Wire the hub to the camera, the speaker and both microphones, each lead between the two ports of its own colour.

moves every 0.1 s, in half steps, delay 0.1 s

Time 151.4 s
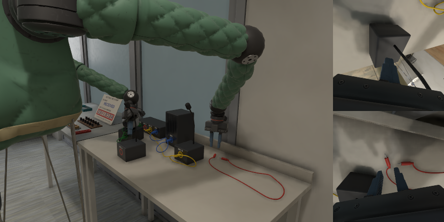C514 R565619545495599489591500460028e563492445 L453606552504580440553448433000e337506597

R501540498502492500494
R500544498502492500500
R499540496500494500500
R500532498
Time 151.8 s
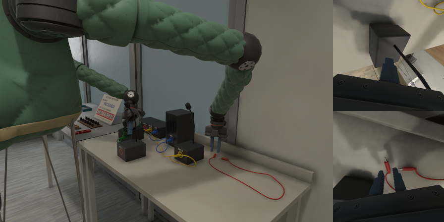C514 R565627545496599489593500464022e561498447 L453606552504580440553448433000e337506597

R499522496
R499508496
R500500498
R500498498
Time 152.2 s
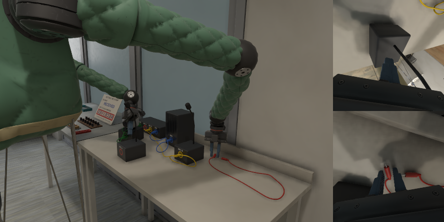C514 R565633545496599488594500465022e560503448 L453606552504580440553448433000e337506597

R500498498502500500478
hold
R499496496500500500500
hold
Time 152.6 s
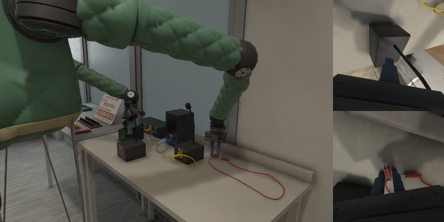C514 R565633545496599489594500465011e560503448 L453606552504580440553448433000e337506597

hold
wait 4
R499468494e496492509
R496440484e510466498
R489422457500502502500e529448466
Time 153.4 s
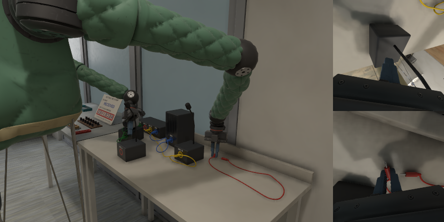C514 R565631545496599489594500465010e560501447 L453606552504580440553448433000e337506597

R477422425501504504500e542450438
R466428407502506508500e548474412
R458438399502508508500e545484400
R451452397502508510500e537484408
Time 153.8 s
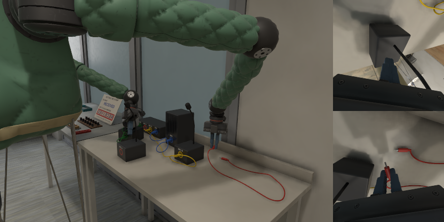C514 R560615532494599490593502463010e571487432 L453606552504580440553448433000e337506597

R441460399503510512500
R432470404503512512500
R421478407505512513500
R409484418505514513500e513502437
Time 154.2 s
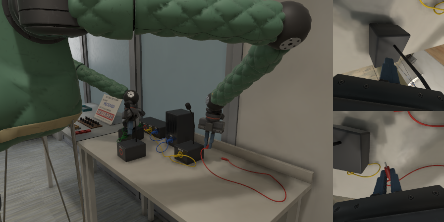C514 R548606510486599494589510456010e578481410 L453606552504580440553448433000e337506597

R398488431507514513500e507508455
R389488454507514513500e504512474
R379490471508514515500e500524492
R376490492508514515500e496528516
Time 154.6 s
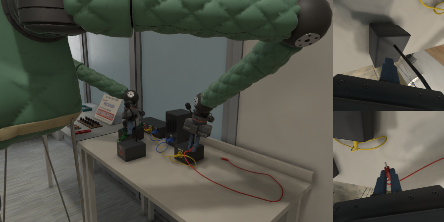C514 R527604496477597501583520448010e581481398 L453606552504580440553448433000e337506597

R376492507507514513500e492530535
R379494520507512511500e489534548
R379494527509512510500e485540555
R382496532509512510500e481544563
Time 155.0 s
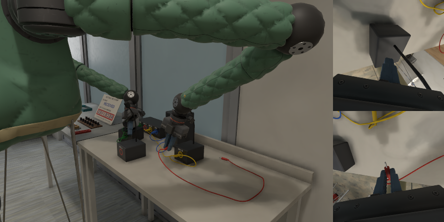C514 R500602498469595509575530441010e580486404 L453606552504580440553448433000e337506597

R383496536508512508500e478548567
R384496540508510508500e473552571
R387498543508510508500e468558570
R387502549508510508500e463564573
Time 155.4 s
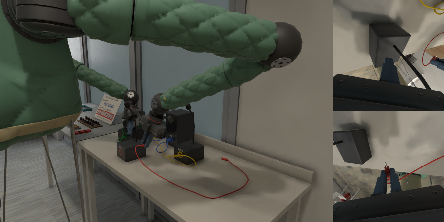C514 R475602506464592517568538437010e575495417 L453606552504580440553448433000e337506597

R390504555508510508500e457568573
R396502563510512508500e452566572
R402500568510512508500
R410502570508510506500
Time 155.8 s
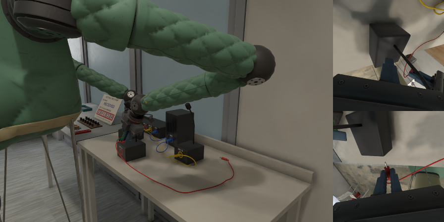C514 R448603520460588526559547434010e563513436 L453606552504580440553448433000e338506597

R419502572508508506500
R442502556507506504500
R463500534505504503500e470520535
R484496517
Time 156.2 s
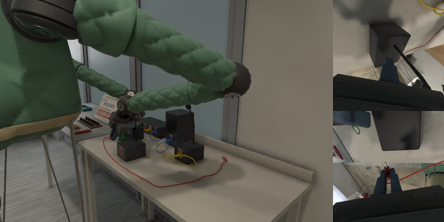C514 R434604533458585532554551433010e555521445 L453606553504580440553448433000e338506597

R495498503
R501498498
hold
R501500496 L500500498
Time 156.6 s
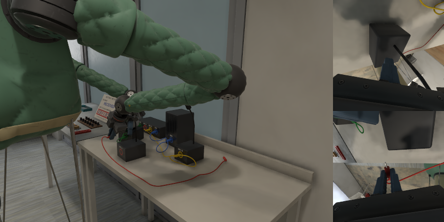C514 R431604536458585533553552433010e553522448 L453606552504580440553448433000e338506597

R505520488 L500510498
R512538481 L499520496
R514548476 L499522496
R514550476 L499518496
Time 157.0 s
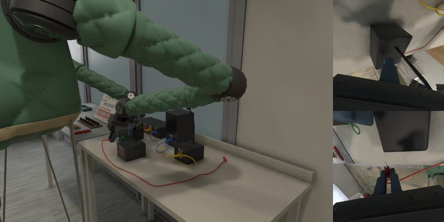C514 R433610534458585533553552433010e553526444 L453610552504580440553448433000e339508596

R513550478 L499512496
R512546482e496518491 L500508498
R510540489e493514498 L498506499
R505530495e492512502 L498504499
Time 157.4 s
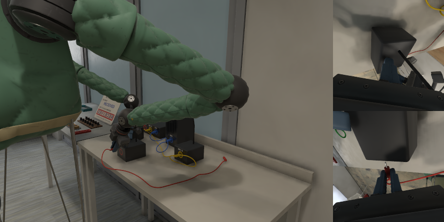C514 R436620530458584533553552433010e553530440 L453613552504580440553448433000e339509596

R501516498e493506506 L497508497
R500504500501502498500e496498509 L497512497500500502500
Re498496509 L497516497
R500496498500500500500 L497520495
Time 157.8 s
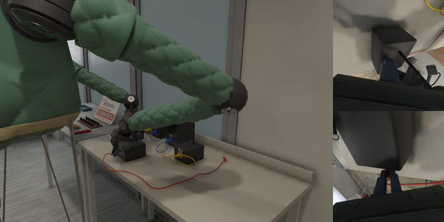C514 R436624530459585534553552433010e552532440 L453613552504580440553447433000e340509596

hold
hold
hold
R502498500
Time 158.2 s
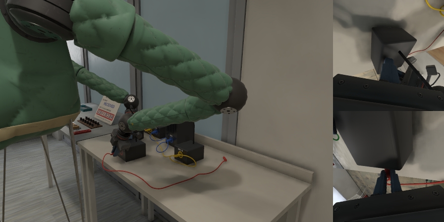C514 R436624530459585534553552433010e552532440 L453613552504580440553447433000e340510596

hold
R502498501
R505496503
R507496504
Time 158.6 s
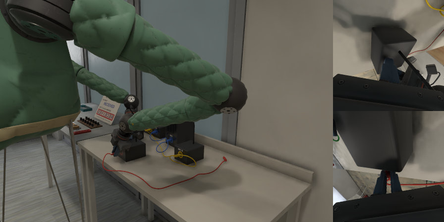C514 R437624531459585534553552433010e552532440 L453613552504580440553447434000e340510596

R509496504
R509498504
R510496506500500500500
R512496505
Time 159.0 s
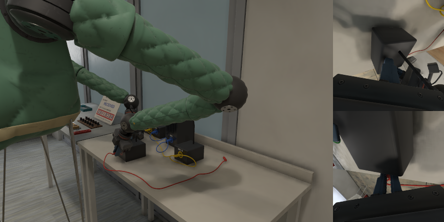C514 R438624532458585533553552433010e553531441 L453613552504580440553447434000e340510596

R512496507
R512496507
R515496509
R517498510
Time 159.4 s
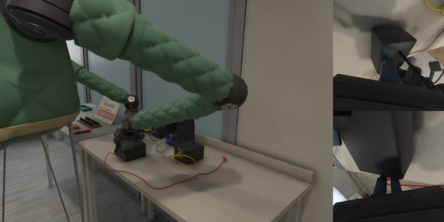C514 R439624532457585532553552433010e553530442 L453613552504580440552447433000e340510596

R519498512
R520498514
hold
hold
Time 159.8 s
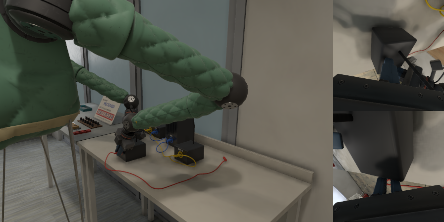C514 R440624533457585532553552433010e553529442 L453613552504580440552447433000e340510596

hold
R505496503
R499496496
R497496497
hold
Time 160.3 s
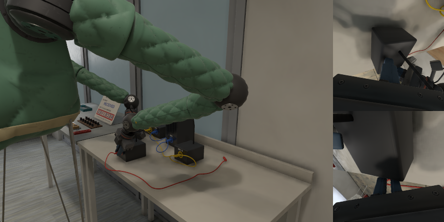C514 R440624533458585533553552433010e553529441 L453613552504579439553447434000e340510596

R497496497
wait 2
R499496496
R500496498500500502519
hold
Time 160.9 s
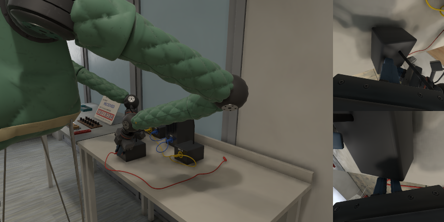C514 R440624533458585533553552433010e553530441 L453613552504580440553447434000e340510596

hold
hold
R501496498 L497516495
R504476491 L497496495
R508456483 L496472499502500500510
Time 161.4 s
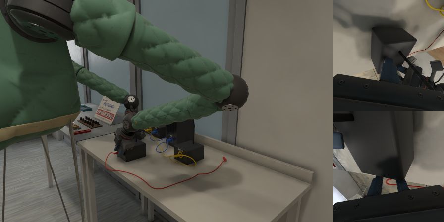C514 R440624533458584533553553433029e553530441 L453613552504580440553447434000e340510596

R516444482500504498500 L497440511502502491507e478474502
R522442480499508496500 L498422523501502481511e467466500
R526452479498512499500 L509432529497504472500
R534456481498516499500 L529446532496504468510
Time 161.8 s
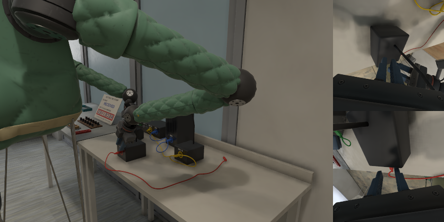C514 R444614530460585534551551431029e558524437 L453603556509580440548444433011e333504596

R559448481497522497500e530466464 L558466526494502467500
R577434476495528495500 L581484519492502467510
R592426473493534496500 L587502509490502469500
R598428471493538496500 L577512503489500472500
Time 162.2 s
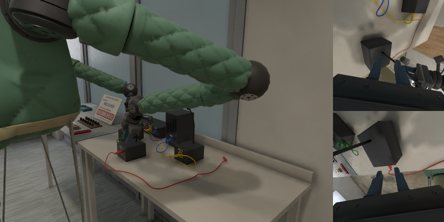C514 R458600526470587538538548421029e568516423 L466595562528571435529430435031e335508596

R607430473490542494500e536450439 L568518499487498472500
R609436474488544495500e533450442 L556520500488496476500
R618446478488550495500e526456442 L541518500491498482500e537544493
R619460482489552497500e522466447 L527512499493498489500e532530494
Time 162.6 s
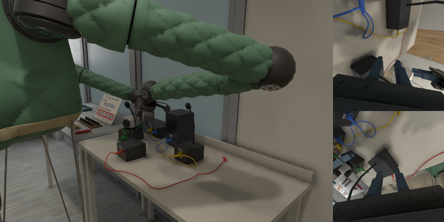C514 R479587521483591539515541410029e574508412 L479599563540560430517421442031e340516594

R630472485487556497500 L515506500497498495500
R628482490485556498500 L503502497
R629482494485558500500
R630484498486558502500e507484478
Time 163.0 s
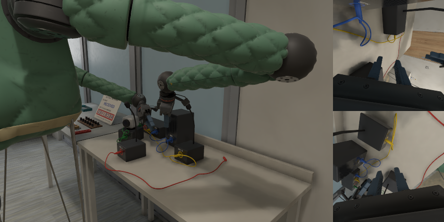C514 R506581518500594533478532408029e578501400 L483601563543555429513418444031e343519594

R624492502486558503500e504482493
R625498505485560506500e502492500
R620514511485560506500e497510511
R615536514487560507500e493520522
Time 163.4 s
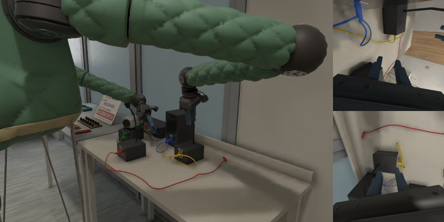C514 R534579519509598520439521424029e579497395 L483601563543556429513418444031e343519594

R602556520489558507500e488536534
R593572524492556508500e483548546
R581590527492554510500e478556551
R569598528494550510500
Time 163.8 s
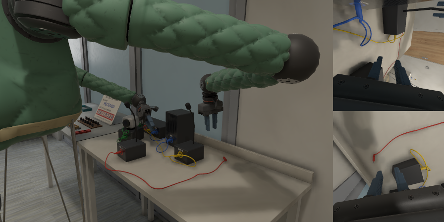C514 R558590524508599507411510457029e578503400 L483601563543556429513418444031e343519594

R554602526496546507500
R543598524498542507500
R530578519500532506500
R516552513499520504500
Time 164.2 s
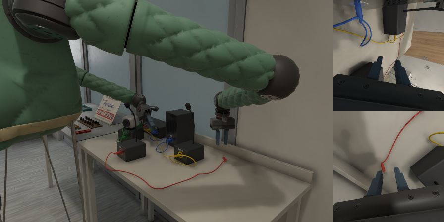C514 R571612530502600500400502491029e572516409 L483601563543556429513418444031e342519594

R507526504
R500506500502502500500
hold
hold
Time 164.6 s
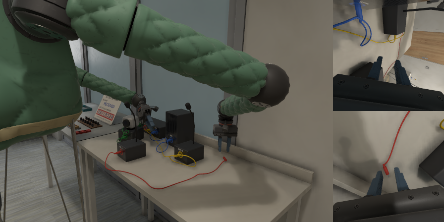C514 R573619532500600500400500500029e570520412 L483601563543556429513418444031e342519594

hold
hold
R498500499
hold
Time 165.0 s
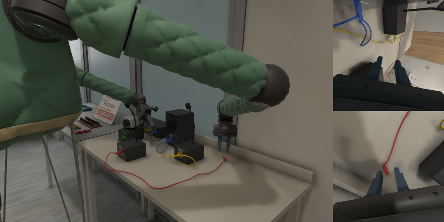C514 R573619532500600500400500500029e570520412 L483601563543556429513418444031e342519594

hold
hold
R506512515500492500500
R514530531500486500500
R513540534500484500500
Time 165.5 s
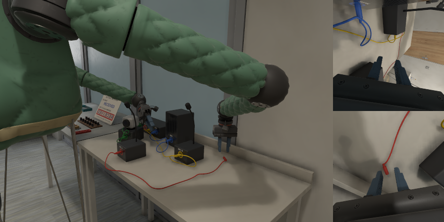C514 R574621534500600500400500498029e569521414 L483601563543556429513418444031e342519594

R511542526500486500500
R505538513
R502530501
R499516496
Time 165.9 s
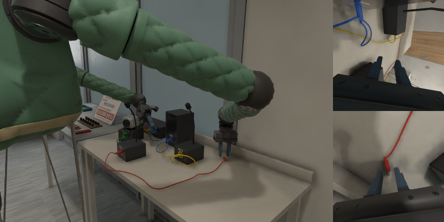C514 R576630540499600499401499489029e564526423 L483601564543555429513418444031e343519594

R499506496
hold
hold
R500496498502500500471
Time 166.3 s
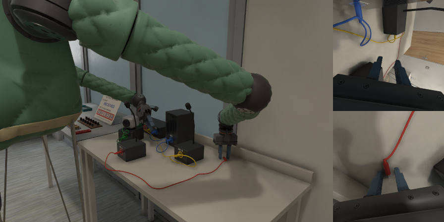C514 R576633540500600500401499489029e563527423 L483601563543556429513418444031e342519594

hold
hold
hold
hold
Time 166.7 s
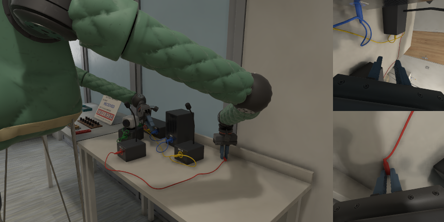C514 R576633540500600500401500489011e563527423 L483601563543556429513418444031e342519594

hold
hold
hold
R501496496
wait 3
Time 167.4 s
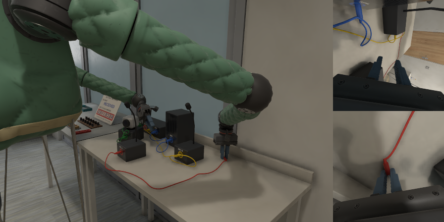C514 R576633540500600500401500489010e563527423 L483601563543556429513418444031e342519594

R495468495
R489440490500502500500
R468424473499510504500
R445426452498520509500
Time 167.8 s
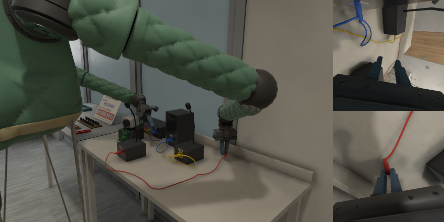C514 R573623537499600500400499492010e567522417 L483601563543555429513418444031e342519594

R432434435499526513500
R424446420500528515500e522490431
R419462409502528514500e518496423
R417474410502528514500
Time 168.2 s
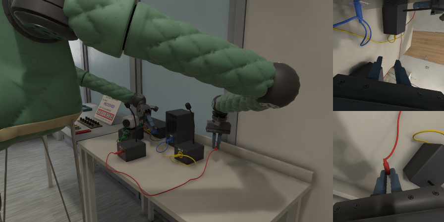C514 R560612524492600501401492509010e572519405 L483601563543556429513418444031e342519594

R413488409502530514500
R410496413502534516500
R400500430504540517500
R389502454507546519500
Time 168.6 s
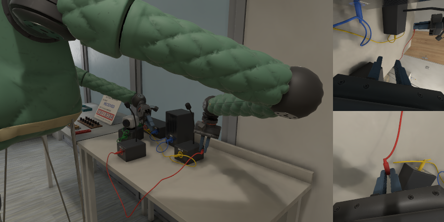C514 R541610506483598507407481533010e574520385 L483601563543556429513418444031e343519594

R390504497511548518500e483544484
R392502538513552519500e479550516
R405500572513550519500
R415498590515550517500
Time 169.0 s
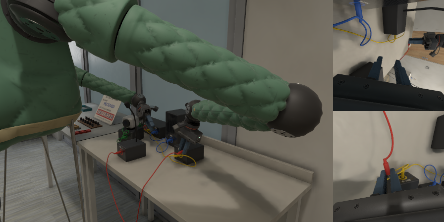C514 R518610508475594522428466561010e571529378 L483601563543556429513418444031e342520594

R425494602516548513500
R434492605517546510500
R441490608517542508500e454562578
R446486604516538506500e453554582
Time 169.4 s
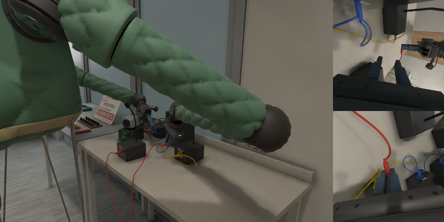C514 R502610531477588541457453577010e563543390 L483601563543556429513418444031e343519594

R452484605516534504500e449552585
R457484600513530503500e446548582
R470484578511522501500e455534567
R480488551506514500500e469522549
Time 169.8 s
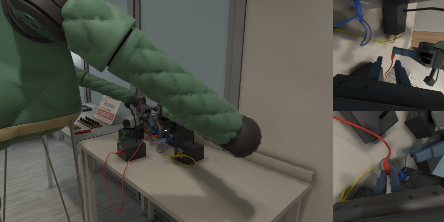C514 R492607553485583554478444580010e553554406 L483601563543556429513418444031e343519594

R495494522e484510527
R499494504502502500500e493502514
hold
hold
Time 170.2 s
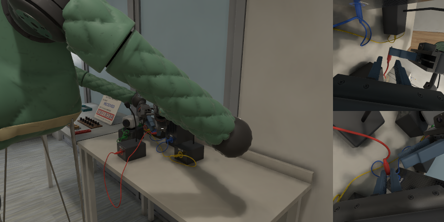C514 R490606558487582556482442580010e549557412 L483601563543556429513418444031e343519594

hold
hold
hold
hold
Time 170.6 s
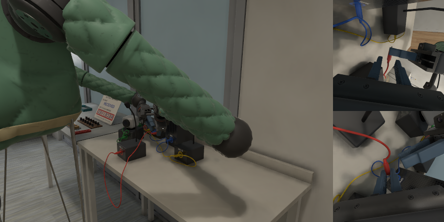C514 R490606558487582556481443580010e549557412 L483601563543556429513418444031e343519594

hold
hold
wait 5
L505506478
L511516460500500498500
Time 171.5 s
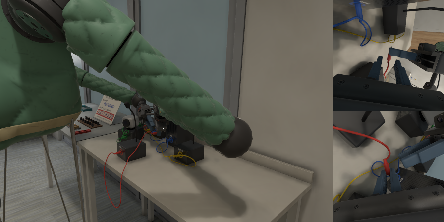C514 R490606558487582556481443580010e549557412 L483601563543556429513418444031e343519594

L510520456
L506518466
L503508479
L502500491
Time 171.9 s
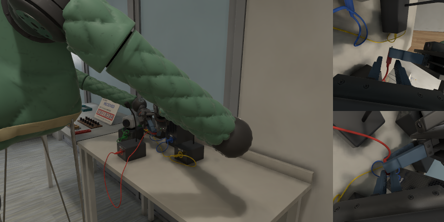C514 R490606558487582556481443580010e549557412 L485606555543555429513418444031e345523593

L501498496
L499498496500500500469
hold
hold
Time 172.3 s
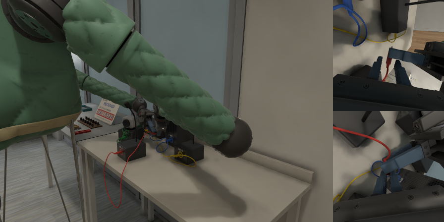C514 R490606558487582556481443580010e549557412 L485606555544555429513418445031e345524593

L501496498
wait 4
R499498496500500500518
hold
hold
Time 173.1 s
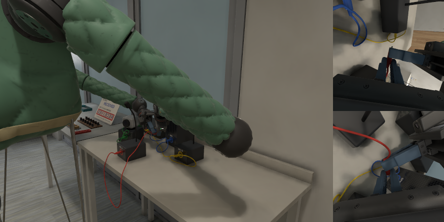C514 R490606558487582556481443580010e549557412 L485606555543555429513418445011e345524593

hold
hold
hold
R500488492
R503472481
